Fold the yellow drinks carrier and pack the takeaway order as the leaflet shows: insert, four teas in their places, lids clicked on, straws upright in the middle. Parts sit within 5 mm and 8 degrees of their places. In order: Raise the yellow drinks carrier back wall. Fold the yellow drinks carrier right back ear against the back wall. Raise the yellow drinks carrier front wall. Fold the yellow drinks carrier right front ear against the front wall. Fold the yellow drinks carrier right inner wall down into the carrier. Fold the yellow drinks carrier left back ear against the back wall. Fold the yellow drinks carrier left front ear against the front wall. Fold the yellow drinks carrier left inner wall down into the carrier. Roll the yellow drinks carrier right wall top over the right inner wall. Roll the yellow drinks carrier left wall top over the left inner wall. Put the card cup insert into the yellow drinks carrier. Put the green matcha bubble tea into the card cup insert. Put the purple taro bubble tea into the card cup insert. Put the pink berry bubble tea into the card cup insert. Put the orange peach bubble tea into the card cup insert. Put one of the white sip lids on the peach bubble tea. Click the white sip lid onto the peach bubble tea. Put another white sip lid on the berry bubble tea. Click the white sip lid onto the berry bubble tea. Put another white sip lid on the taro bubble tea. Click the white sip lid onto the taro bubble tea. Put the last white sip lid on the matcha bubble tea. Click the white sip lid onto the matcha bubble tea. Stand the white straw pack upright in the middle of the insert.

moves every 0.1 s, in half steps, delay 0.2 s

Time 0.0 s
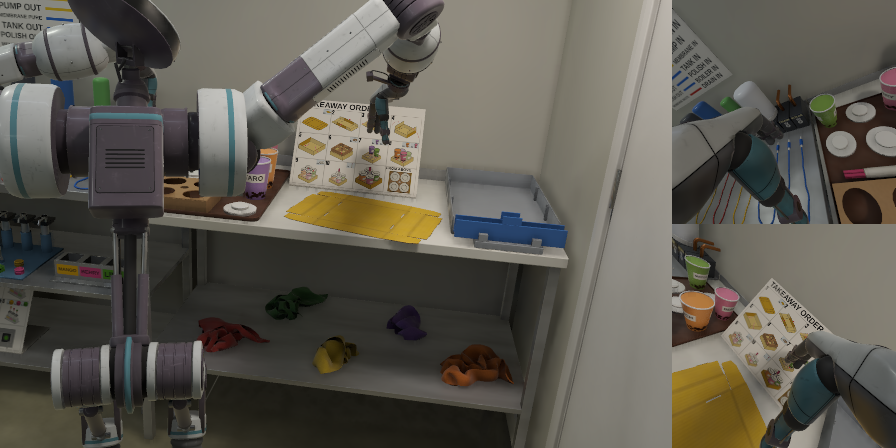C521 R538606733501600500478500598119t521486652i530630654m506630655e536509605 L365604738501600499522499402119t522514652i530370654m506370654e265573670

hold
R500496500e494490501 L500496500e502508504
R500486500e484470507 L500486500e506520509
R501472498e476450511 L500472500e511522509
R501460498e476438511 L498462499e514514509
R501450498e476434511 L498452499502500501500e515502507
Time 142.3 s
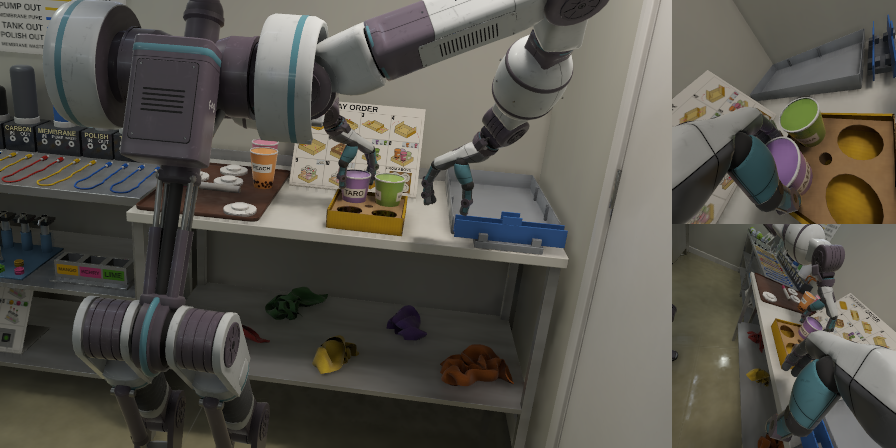C521 R576626638500600499426501568082t521507653i530609655m506609655e596495544 L523638708499600500420499439077t521491653i530393655m506393655e386581682

Lt500503500i500497500m500497500
Lt500505500i500495500m500496500
Li500497500
Lt500502500
L500496500t500502500i500499500m500498500
L500470500t500505500i500495500m500495500
L500438500t500502500i500498500m500498500
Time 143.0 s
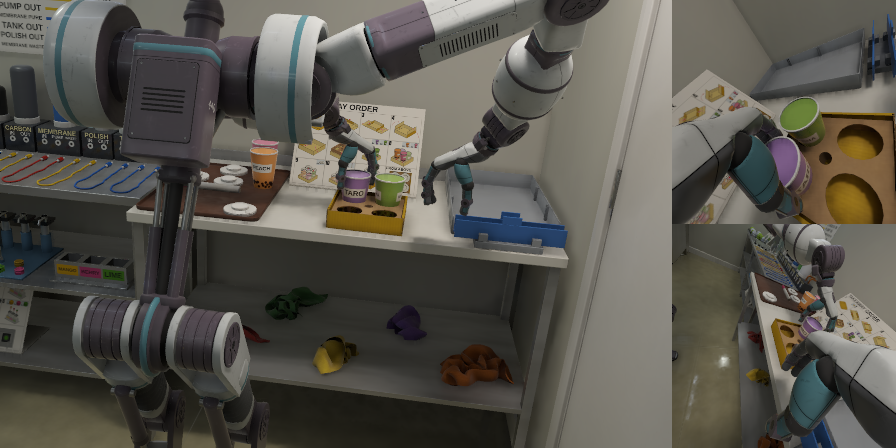C521 R576626639500600499426501568082t521507653i530609655m506609655e596495544 L523638708499600500420499439087t521496653i530389655m506388655e386581682

L500404500t500504500i500496500m500496500e499446513
L496392502500502500500t500504500i500495500m500496500e495436516
L478390517
L455410533500502500500
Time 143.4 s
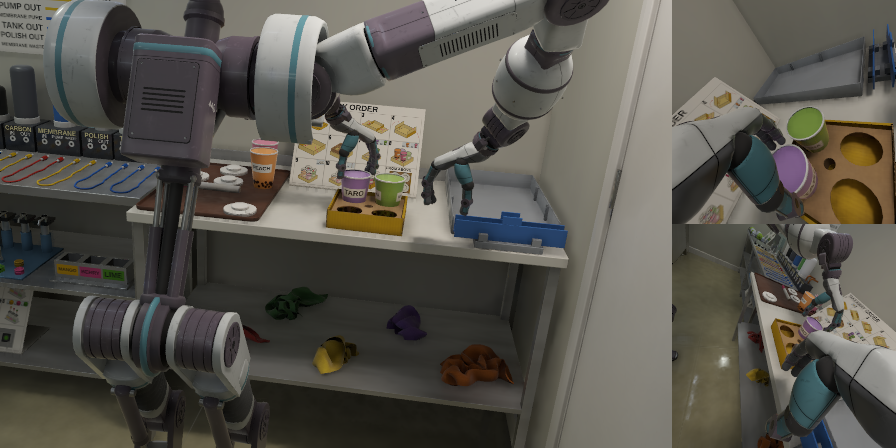C521 R576626639500600499426501568082t521507653i530609655m506609655e596495544 L523627708500600500420500439093t521499653i530385655m506385655e386575683

L430442555500502500500m500499500
L412476568e427484499
L404496574497502501500e422492496
L404496574e424494492
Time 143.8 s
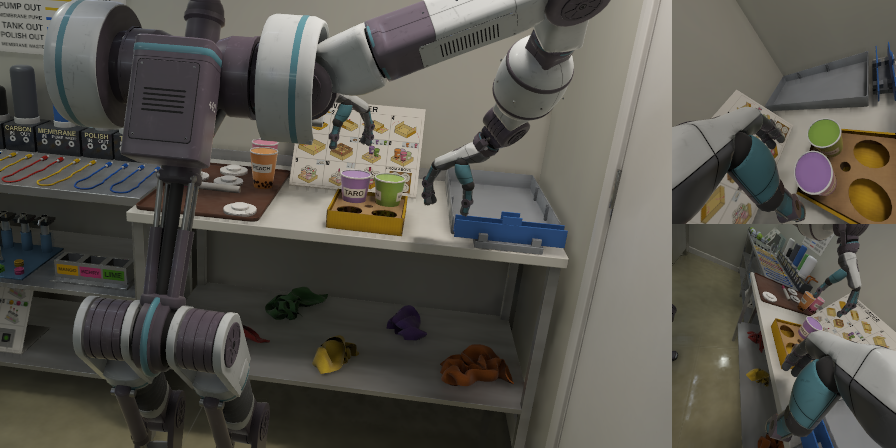C521 R577626638500600500426500568082t521507653i530609655m506609655e596495544 L515608714500600501419500441102t521503653i530380655m506381655e379566685

L406500571500502500500e428500490
L406500573500502500500e432498488
L405502572e438498487
L405500572500502500500e442498487
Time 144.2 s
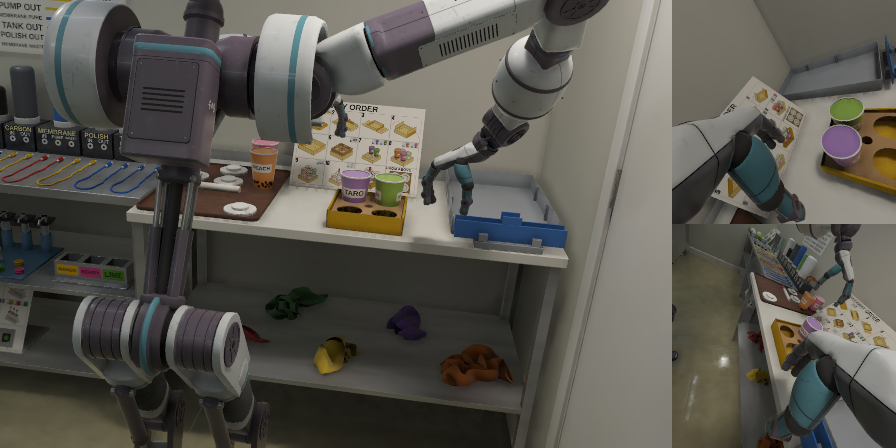C521 R576626639500600500426501568082t521507653i530609655m506609655e596495544 L496608729500600500419500442102t521503653i530380655m506381655e363565684

L406502573e449502487
L408504574500502500500e455502488
L414506580500502500500e468498491
L421518587499502502500
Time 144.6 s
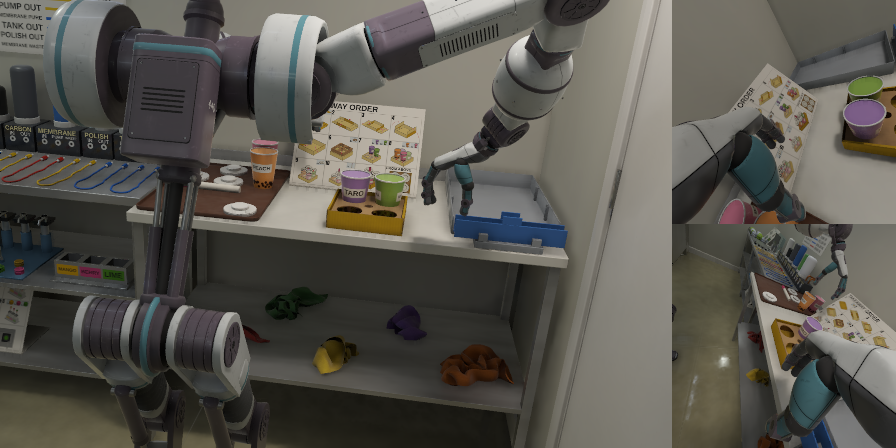C521 R576627638500600499426501568082t521507653i530609655m506609655e596495544 L476608744500600500418500443102t521503653i530380655m506381655e351565681

L436528594
L447538599500502500500
L455544602
L459542602502502501500
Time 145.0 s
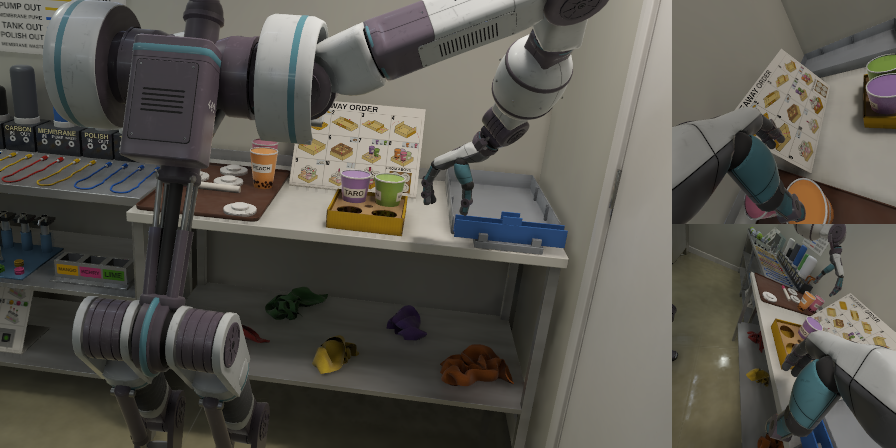C521 R576626638500600500426501568082t521507653i530609655m506609655e596495544 L460611761500600500417500445102t521503653i530380655m506381655e347566680

L465536589
L472530570502502501500e549500509
L484518540
hold
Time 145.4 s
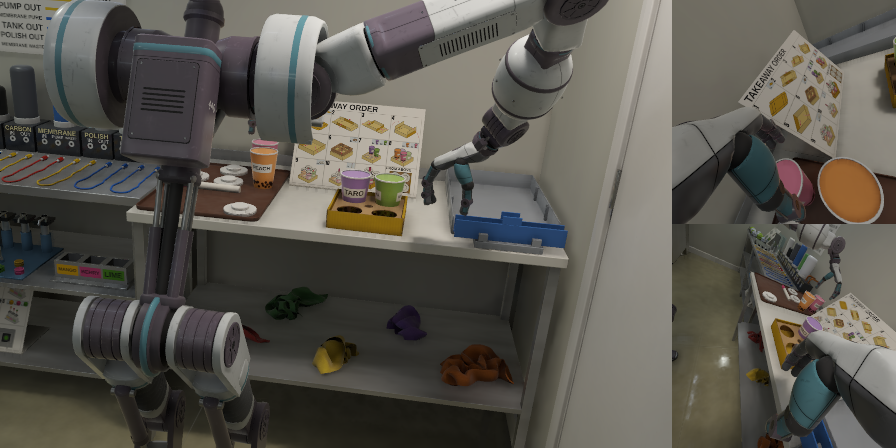C521 R576626639501600499426501568082t521507653i530609655m506609655e596494544 L452619781500600499416500446102t521503653i530380655m506381655e357569682

hold
hold
L499520497502500501500
L498544496502498501500
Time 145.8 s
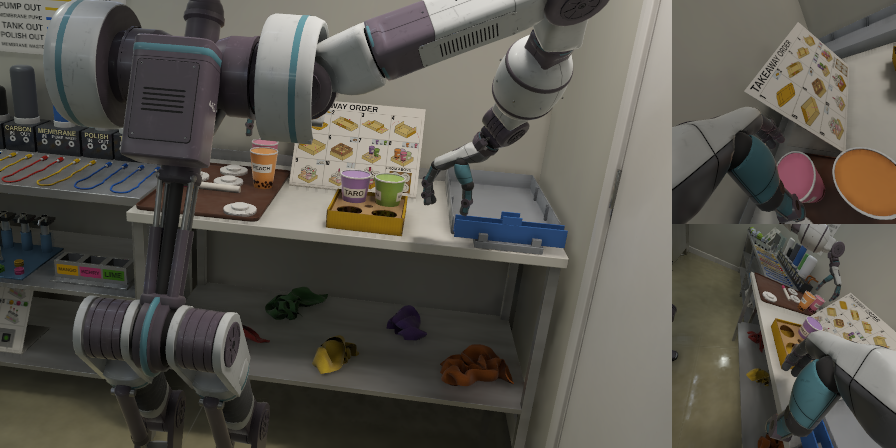C521 R576626639500600499426501568082t521507653i530609655m506609655e596495544 L450622786500600499415500447102t521503653i530380655m506381655e361569683

L498558496
L498552499
L500546500
L501540498
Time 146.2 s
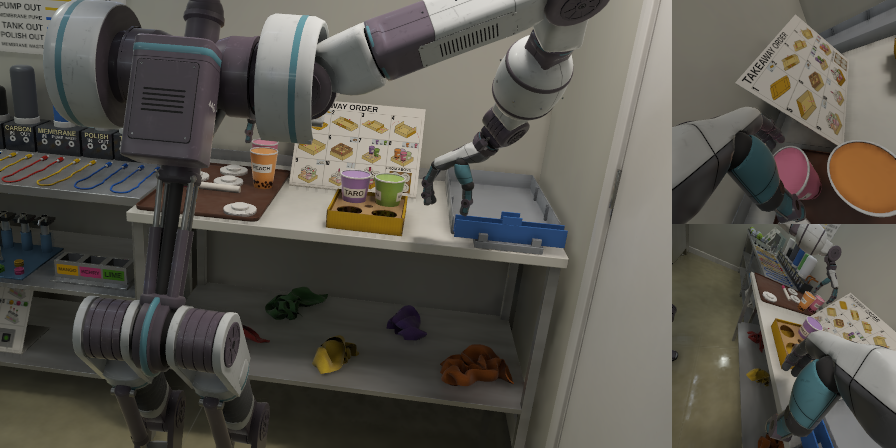C521 R576626639500600499426501568082t521507653i530609655m506609655e596495544 L449629786500600500416500446102t521503653i530380655m506381655e361572682

L501520498
hold
L500500500
Lt500498500i500501500m500501500
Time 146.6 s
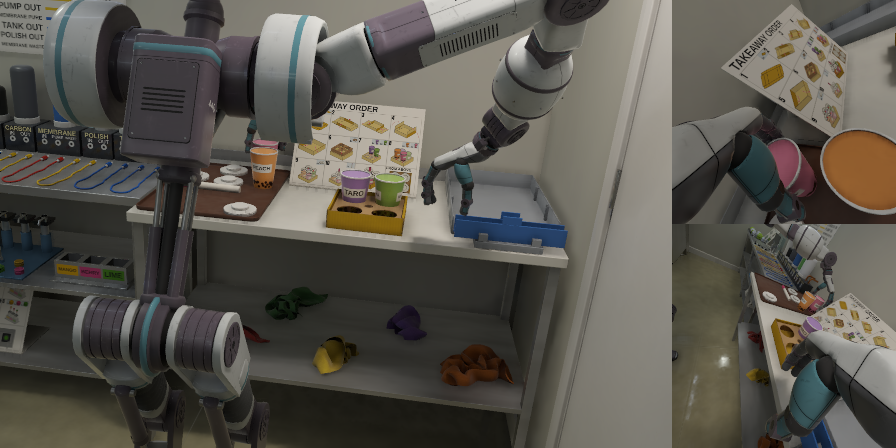C521 R576626639500600499426501568082t521507653i530609655m506609655e596495544 L449636786500600500416500446102t521503653i530380655m506381655e362576681

Lt500495500i500504500m500505500
hold
Lt500496500i500504500m500505500
Lt500496500i500504500m500505500
Lt500496500i500504500m500505500
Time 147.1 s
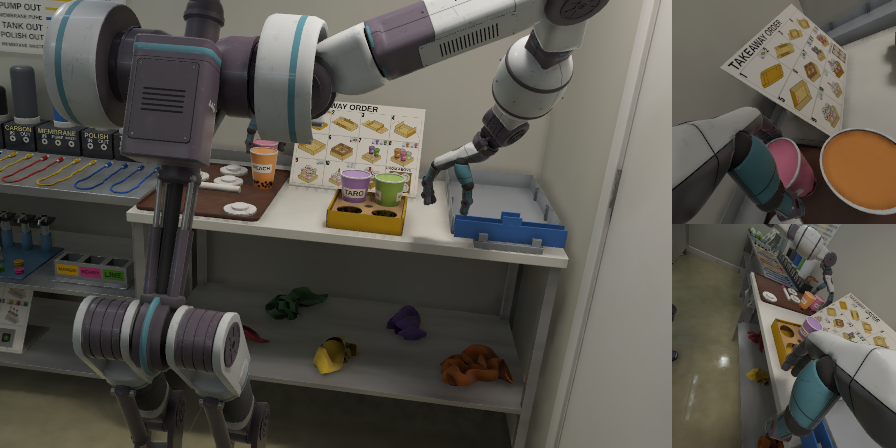C521 R576626639500600499426501568082t521507653i530609655m506609655e596495544 L449636786500600500416500446094t522499653i530384655m506385655e362576681

Lt500496500i500504500m500505500
Lt500496500i500504500m500505500
Lt500496500i500504500m500505500
Lt500496500i500504500m500500499
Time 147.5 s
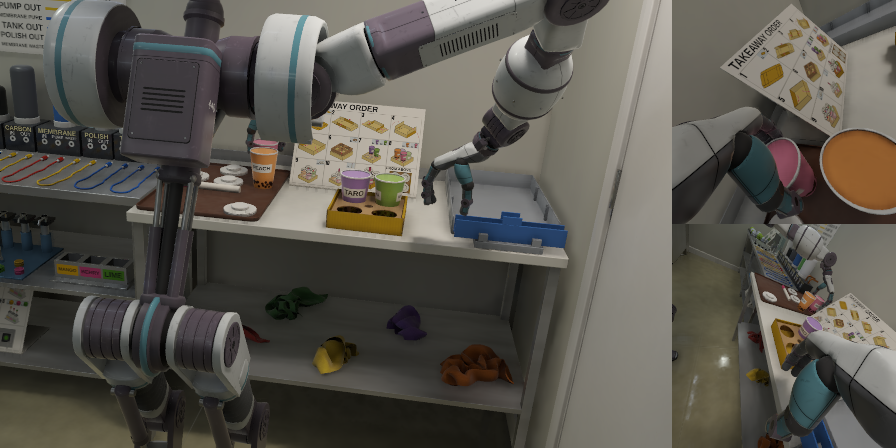C521 R576626639500600499426501568082t521507653i530609655m506609655e596495544 L449636786500600500416500446084t522494653i530389655m506391655e362576681

Lt500496500i500504500m500499500
Lt500501500i500504500
Lt500498500i500501500m500502500
Lt500492500i500505500m500504500
Lt500486500i500508500m500506500
Lt500486500i500509500
Lt500485499i500510500m500506499
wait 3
L498470499500502500500e493480503
L498440499e489466507
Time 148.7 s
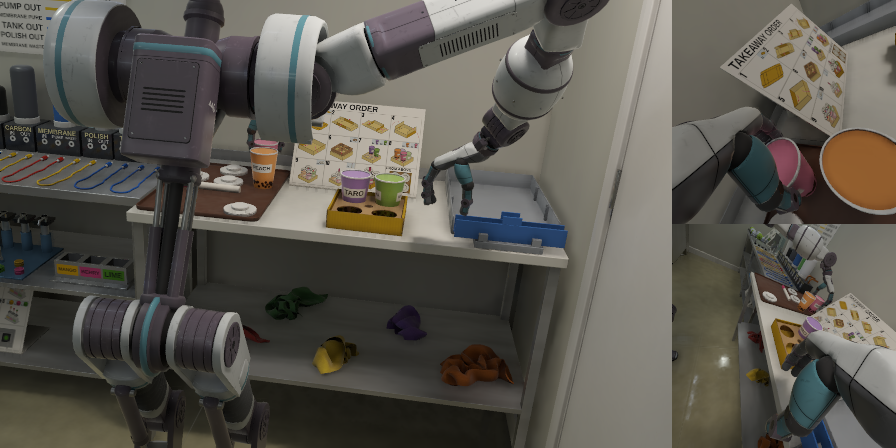C521 R576626639500600499426501568082t521507653i530609655m506609655e596495544 L449636786500600500416500446075t522489653i530394655m506393654e362576681

L499402502e487452509
L501386498e490450508
L506378494e490444508
L515386484e491446506
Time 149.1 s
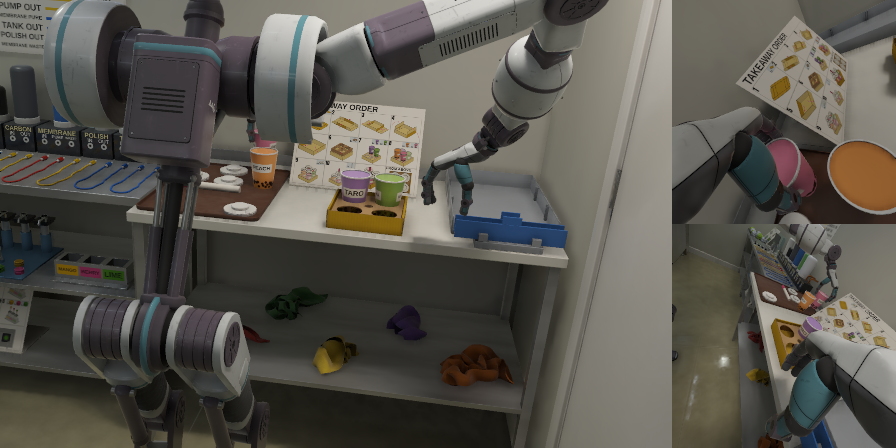C521 R576626639500600499426501568082t521507653i530609655m506609655e596495544 L449624786500600500415500447075t521489653i530394655m506393655e360571682

L533412462e488460504
L555436440e486474500
L568468422e487490499
L574482417e492498497
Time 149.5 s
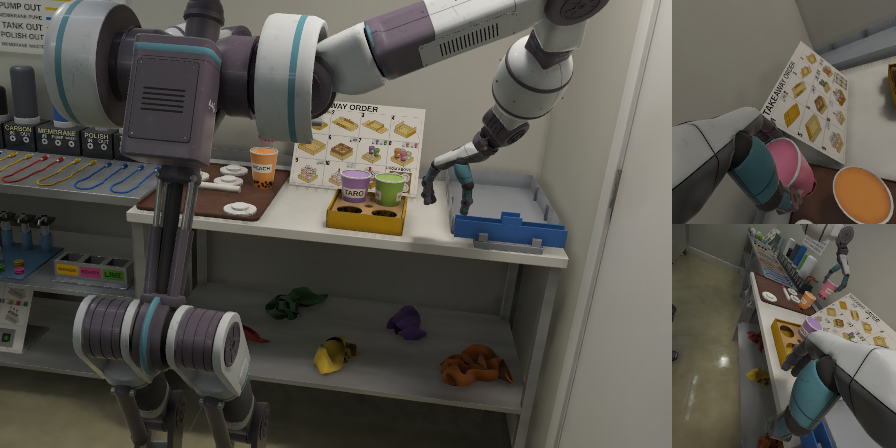C521 R576626639500600499426501568082t521507653i530609655m506609655e596494544 L454603781500600501416500446075t521489653i530394655m506393655e357561683

L575490415e498498499
L578494414498502499500e504498500
L577492416t502486500i499509500e511498502
L576494413e512496503
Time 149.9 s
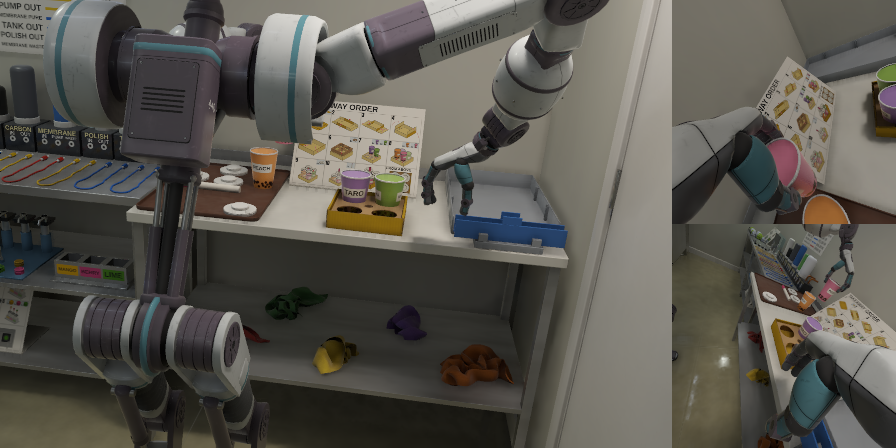C521 R576626639500600499426501568082t521507653i530609655m506609655e596495544 L469600764499600501416500446075t521489653i530394655m506393655e356560683

L576492413
L576492413
L575492415
L575494415e535496505
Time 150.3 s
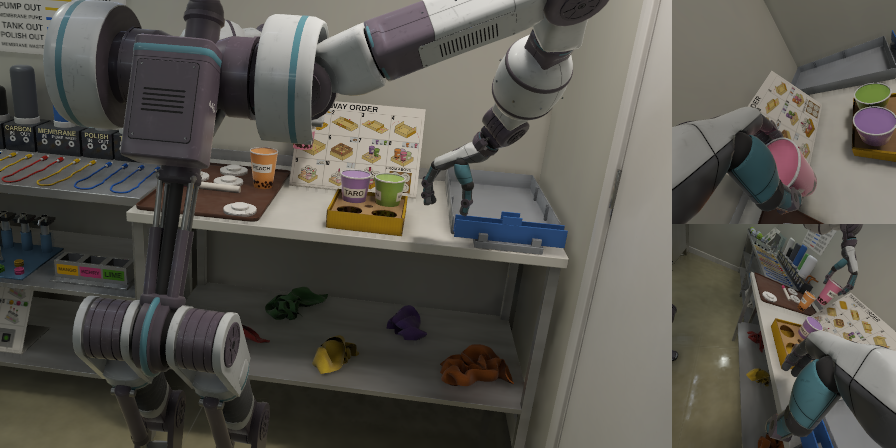C521 R576626639500600499426501568082t521507653i530609655m506609655e596495544 L484600746500600500415500447075t522489654i530394655m506393655e358559684

L575494415500502500500e539494506
L578492414e545494507
L576494413t499486499e548496507
L576494413e551494506
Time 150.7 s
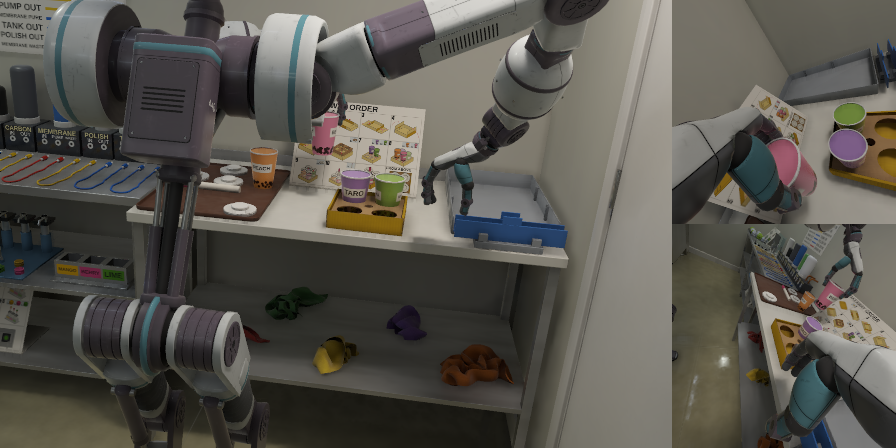C521 R576626639500600499426501568082t521507653i530609655m506609655e596494544 L499599729499600500415500447075t523489654i530394655m506393654e366559685

L575490415499502497500e556494505
L575492415e562496503
L575492415e566496501
L577492416e571494500
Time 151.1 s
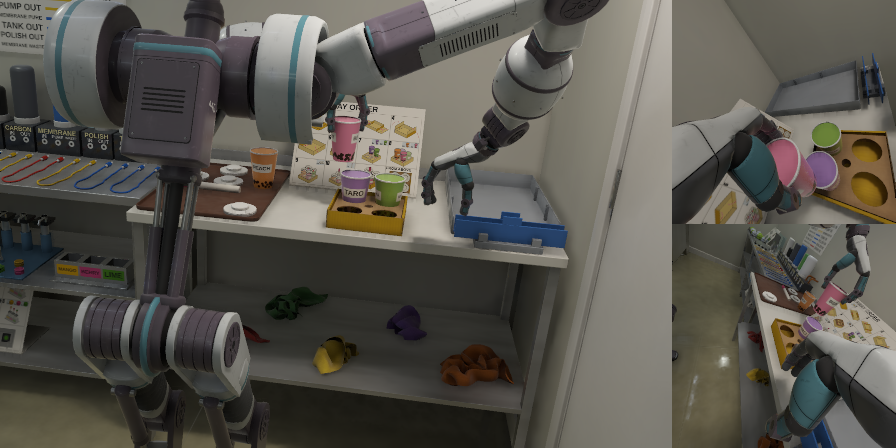C521 R576626639500600499426501568082t521507653i530609655m506609655e596494544 L515598711500600500415500448075t522489653i530394655m506393655e376558686

L576494413e575494498
L575496415e576494496
L574506417e575500493
L567526424e570512490
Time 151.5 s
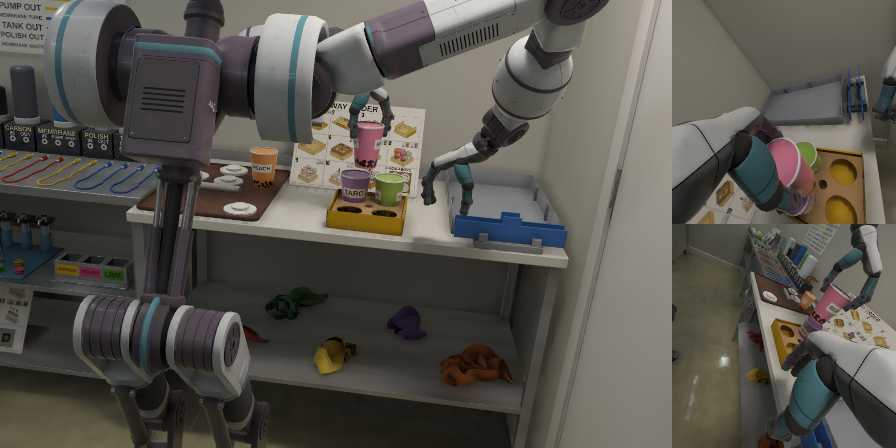C521 R576626639500600499426501568082t521507653i530609655m506609655e596494544 L530597694500600500414500448075t521489653i530394655m506393655e390557686

L547560444e550534489
L526586469e525548490
L509592489e508552491
L499576497501502498500e500542493
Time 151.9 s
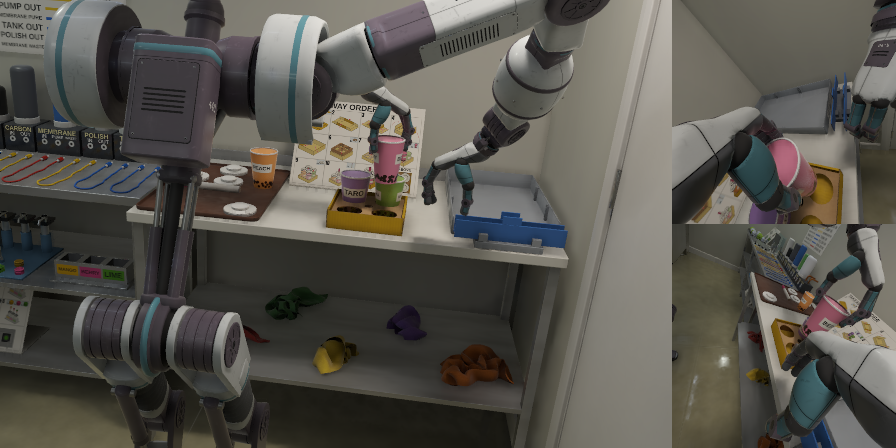C521 R577626638500600499426501568082t521507653i530609655m506609655e596494544 L542606680500600500414500448075t521489653i530394655m506393654e404560684

L498540499
hold
L501494498500500500500
hold
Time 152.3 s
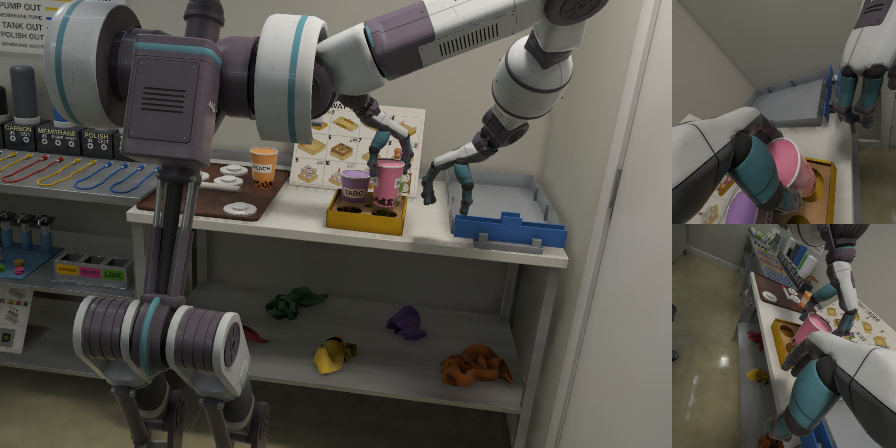C521 R576626639500600499426501568082t521507653i530609655m506609655e596495544 L543619680500600500414500449075t521489653i530394655m506393655e405568683

L500504500
L498530499
L497558498
L497576498e496542491
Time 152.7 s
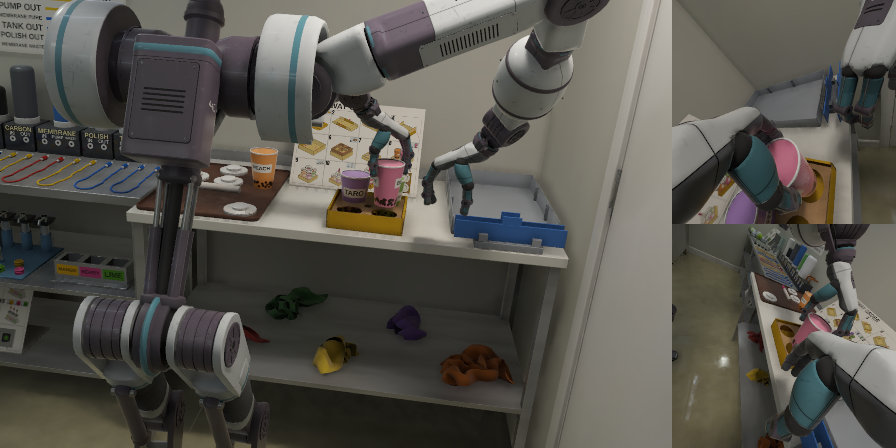C521 R577626639500600499426501568082t521507653i530609655m506609655e596495544 L543619679500600500414500449075t521489653i530394655m506393654e405569683

L498572499e496538491
L500552500e498528492
L499532497e499518494
L501510498e498506499
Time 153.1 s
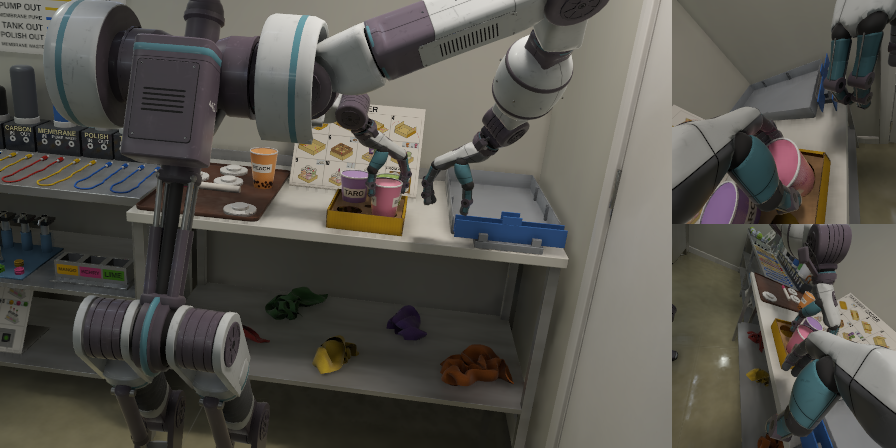C521 R576626639500600499426501568082t521507653i530609655m506609655e596494544 L543635679500600500414500449075t521489653i530394655m506393654e405576681

L498504499e499502502
Le497502501
hold
L500498500
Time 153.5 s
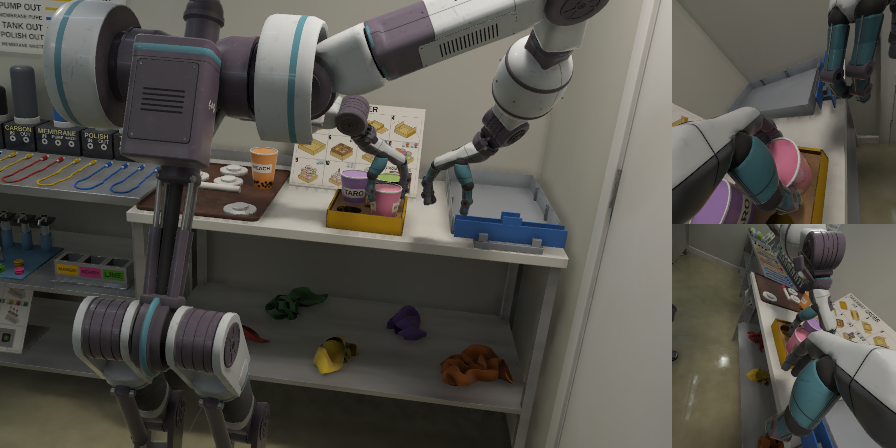C521 R576626638500600499426501568082t521507653i530609655m506609655e596495544 L543637679500600500414500449075t521489653i530394655m506393654e405579680

L500498500
hold
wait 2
L500498500
hold
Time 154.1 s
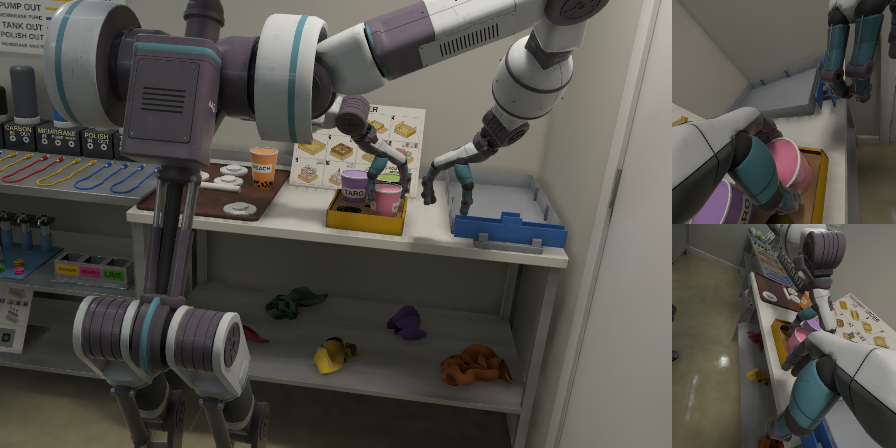C521 R576626639500600499426501568082t521507653i530609655m506609655e596495544 L543637679500600500414500449075t521489653i530394655m506393654e405578680

hold
Lt501487500
L500500500t500494500i500504500m500503500
Lt500500499i500499500m500499500
Lt500501500
Li500499500m500499500
Li500499500m500499500
Lt500501500i500498500m500498500
Lt500503500i500496500m500496500
Lt500504500i500497500m500497500
Li500499500m500499500
hold
L500484500t500504500i500497500m500497500
L498460499t500502500i500499500m501500500
L496428502t500504500i500496500m500497500
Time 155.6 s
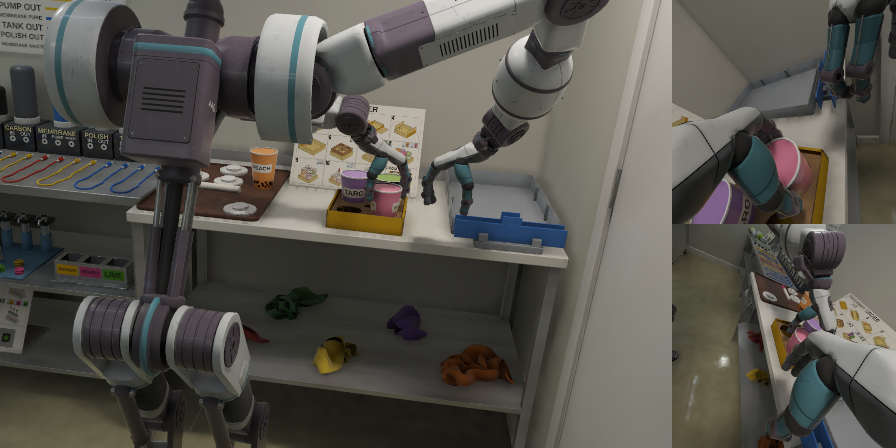C521 R576626639500600499426501568082t521507653i530609655m506609655e596495544 L543637679500600500414500449086t521495653i530389655m505388655e405578680

L494408506t500506500i500494500m500494500e496446514
L478408519e480442516
L455426538e454454516
L431458556e430476513
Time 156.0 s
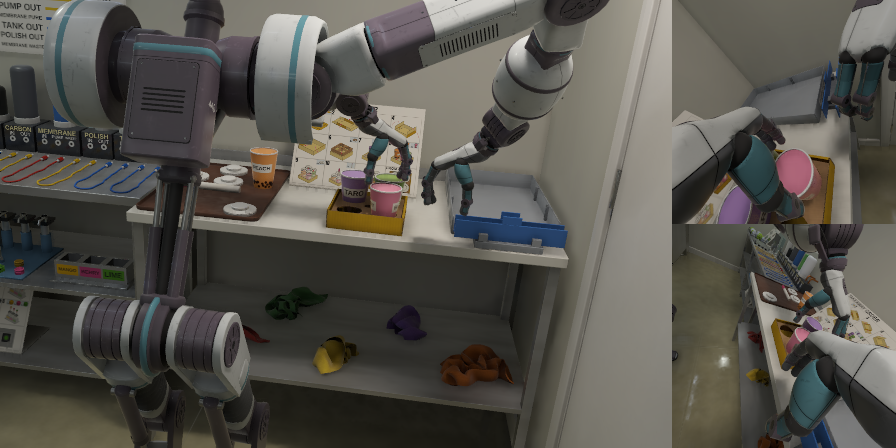C521 R576626639500600499426501568082t521507653i530609655m506609655e596495544 L542622680500600501414501449097t521501653i530383655m506383655e404572682

L420484567e418490510
L415502571500498500500e413498507
L415510571e415502503
L416510570e417502500
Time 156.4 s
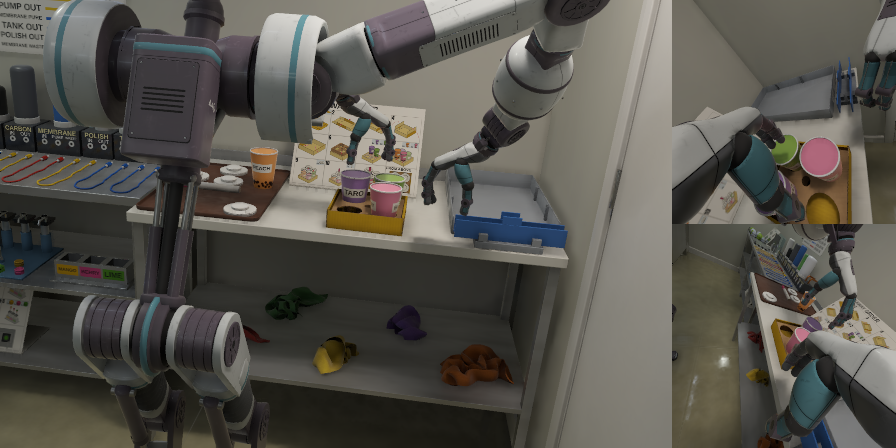C521 R576626639500600500426501568082t521507653i530609655m506609655e597495544 L528614691500600501414501449102t521503653i530381655m506381655e392566685

L416508570e421500495
L415508571e424500492
L415508571e427500492
L416512570e430502491
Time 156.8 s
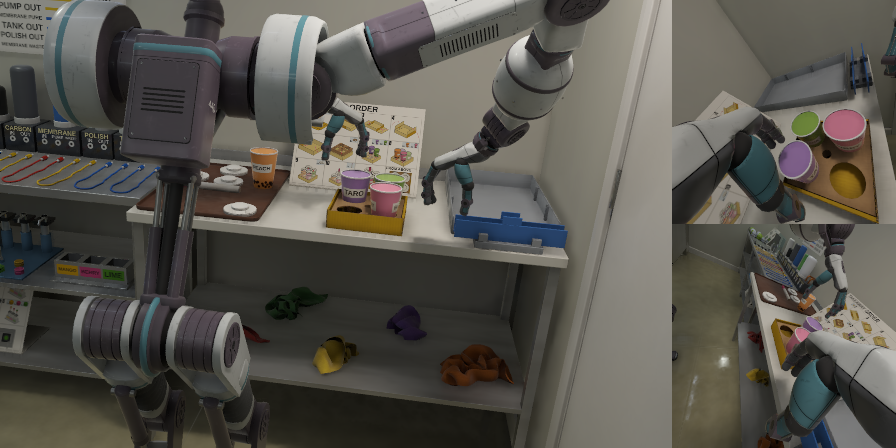C521 R576626638500600500426501568082t521507653i530609655m506609655e596495544 L513616704500600501415501448102t521503653i530381655m506381655e374566685

L415510571499498502500e434500489
L416506573e438496487
L416510570e440498486
L416510570e443500485
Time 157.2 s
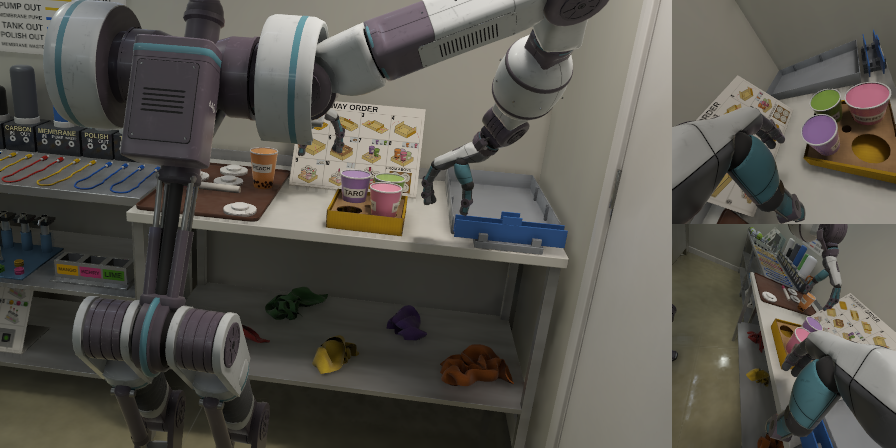C521 R576626639500600500426501568082t521507653i530609655m506609655e596495544 L493618720500600501415500448102t521503653i530381655m506381655e360566683

L415510571e449502484
L415508571500498500500e453500485
L415510571e457500485
L416512570e461502487
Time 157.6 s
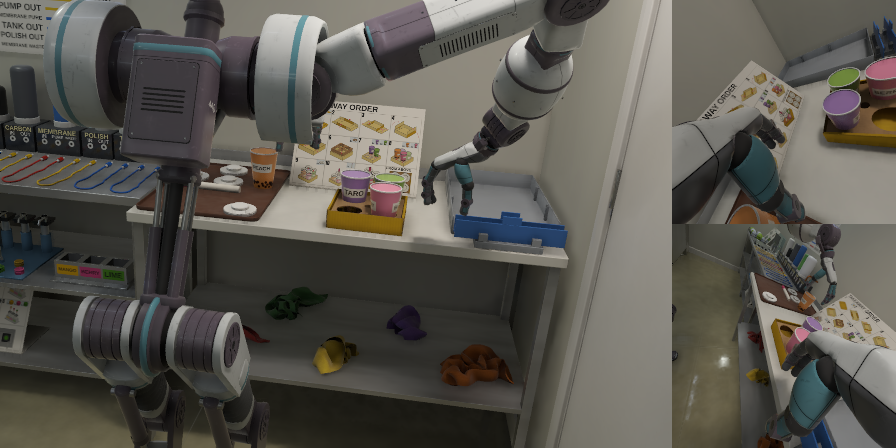C521 R576626639500600500426501568082t521507653i530609655m506609655e596495544 L476619735500600501415500448102t521503653i530381655m506381655e348566680

L416508570e465500488
L422508564
L434504555500498500500
L456504536
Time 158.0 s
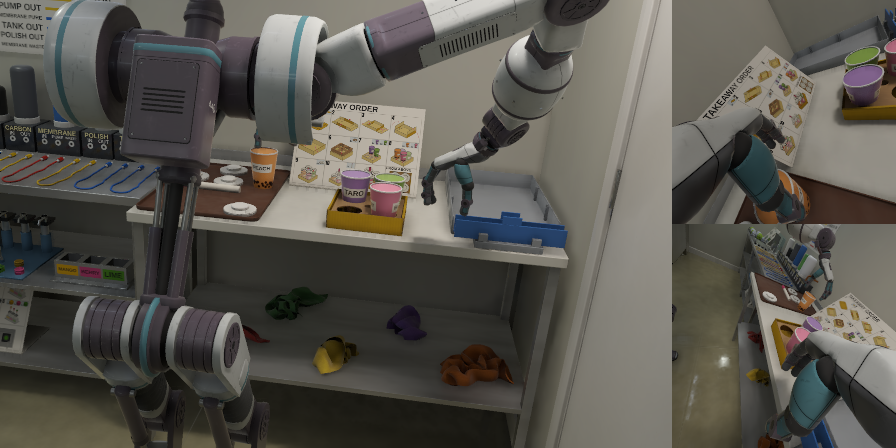C521 R576626639500600499426501568082t521507653i530609655m506609655e596495544 L459622749500600500415500447102t521503653i530381655m506381655e340566677

L480502516
hold
L503500499
hold
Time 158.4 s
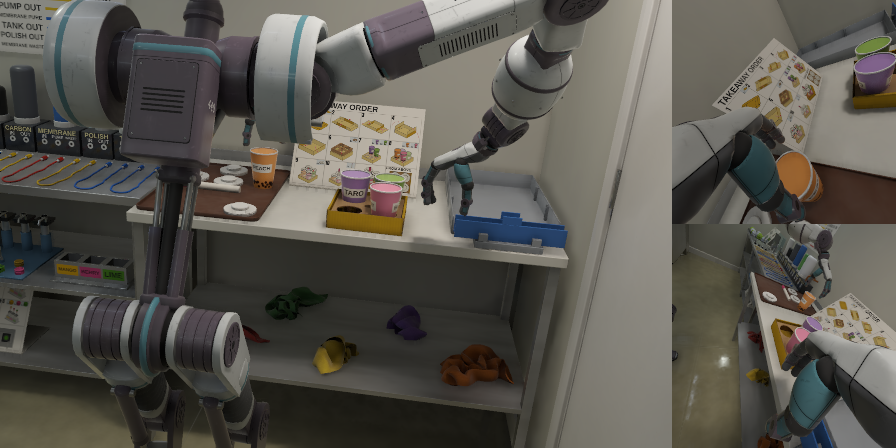C521 R576626639500600499426501568082t521507653i530609655m506609655e596495544 L451622756500600500416500446102t521503653i530381655m506381655e336567675

hold
hold
L500502500
hold
hold
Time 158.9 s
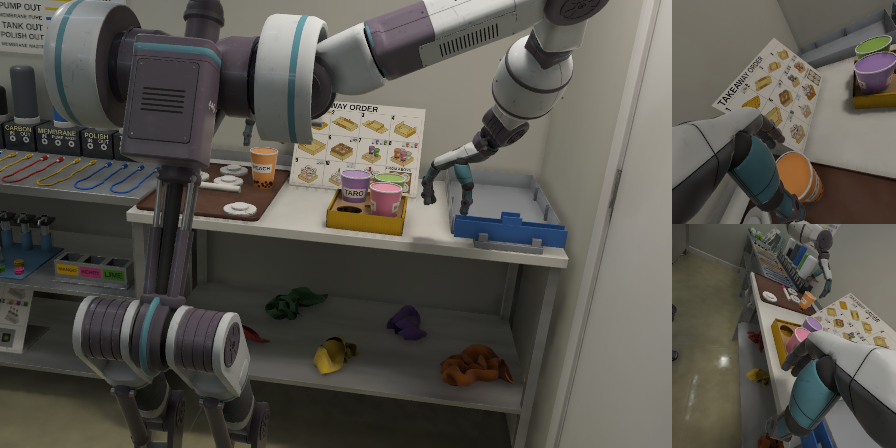C521 R576626639500600499426501568082t521507653i530609655m506609655e596495544 L452622756500600500416500446102t521503653i530381655m506381655e337567675

hold
L500520504
L498542506499500502500
L498556503
L499554502e504518498
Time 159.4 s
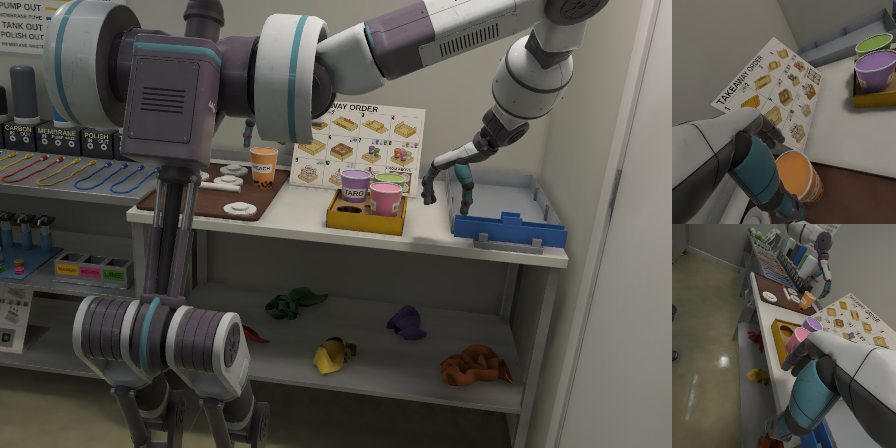C521 R576626638500600499426501568082t521507653i530609655m506609655e596494544 L452623756500600500416500446102t521503653i530381655m506381655e337568675

L497546501
L498536499
L501520498
hold
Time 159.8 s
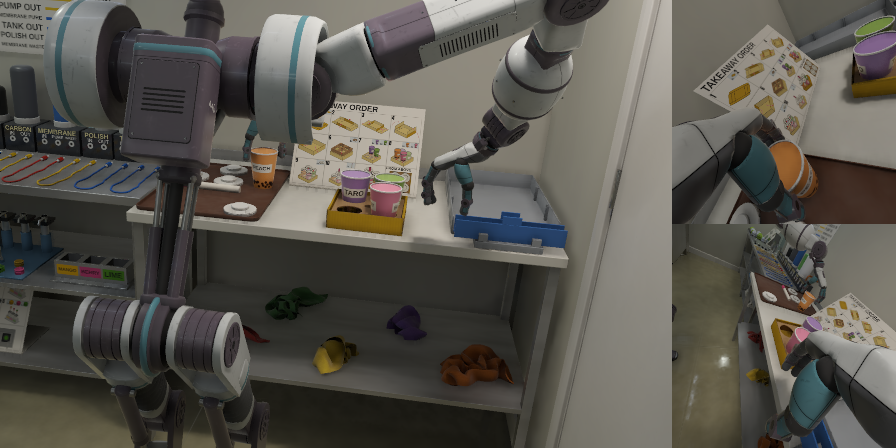C521 R576626639500600499426501568082t521507653i530609655m506609655e596495544 L451635756499600500416499446102t521503653i530381655m506381655e338572675

hold
Lt500498500m500502500
Lt500495500i500504500m500505500
hold
Lt500495500m500505500
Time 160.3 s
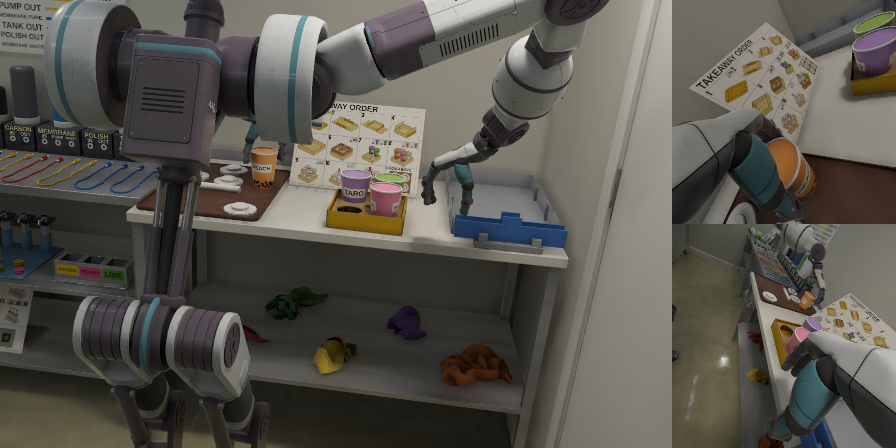C521 R576626639500600499426501568082t521507653i530609655m506609655e596495544 L451637756499600500416499446100t521502653i530381655m506382655e339573675

Lt500495500i500503500m500505500
Li500503500m500505500
Lt500496500i500504500m500505500
Lt500496500i500504500m500505500
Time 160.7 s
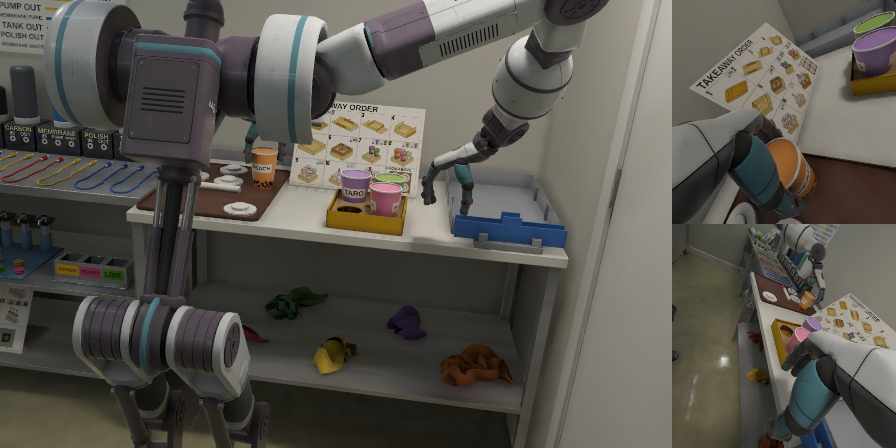C521 R576626639500600499426501568082t521507653i530609655m506609655e596495544 L451637756499600500416499446089t521497653i530385655m506387655e338573675

Lt500496500i500504500m500505500
Lt500496500i500504500m500505500
Lt500501500i500504500m500499500
Lt500501500i500504500m500499500
Li500504500
Lt500498500i500500499m500501500
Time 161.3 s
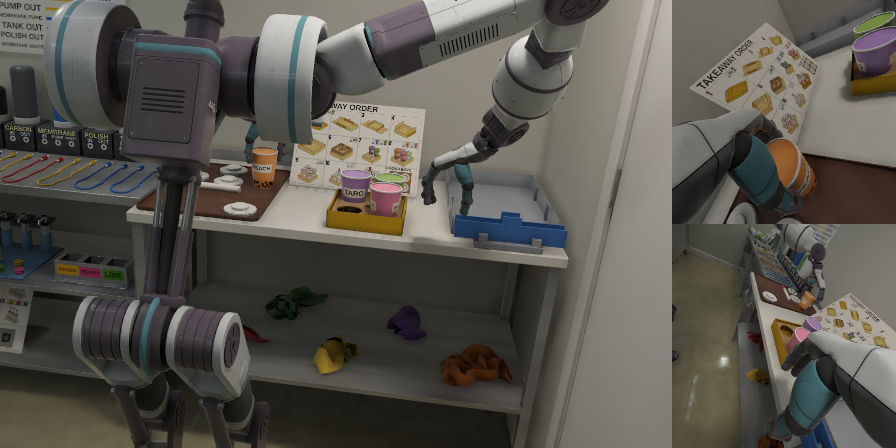C521 R576626639500600499426501568082t521507653i530609655m506609655e596495544 L451637756499600500416499446079t521492653i530393655m506393655e338573675

Lt500492500i500503500m500503500
Lt500486500i500507500m500505499
Lt501485500i500509500m500505499
Lt501485499i500510499m500507499
hold
Li500510500
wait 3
L503474488
L510452473501500498500
L522444446
L533456417e482480495
